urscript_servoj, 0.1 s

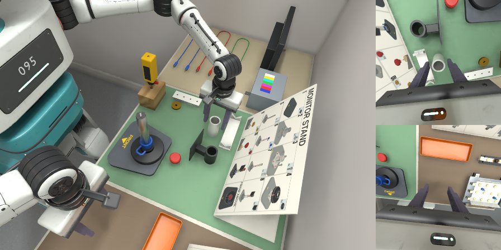R joints 118 49 -112 121 -75 81 -109, 380 -200 178, 0 0 -100, -8 -100 0, 62. L joints 93 36 -106 74 97 -77 -62, 558 247 71, 0 0 -100, -99 16 0, 59. Torso joints 362. Base. Camera 607 -271 770, -16 55 -82, 94 33 4
servoj([2.0629, 0.8632, -1.9616, 2.1109, -1.3072, 1.4072, -1.9010]) # right
rq_move(132) # right
servoj([1.6309, 0.6225, -1.8562, 1.2881, 1.6895, -1.3492, -1.0856]) # left
rq_move(138) # left
set_torso([0.362])
set_base([0.000, 0.000, 0.0000])

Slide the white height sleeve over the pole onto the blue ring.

servoj([1.6175, 0.6216, -1.8574, 1.2862, 1.6810, -1.3356, -1.0846]) # left
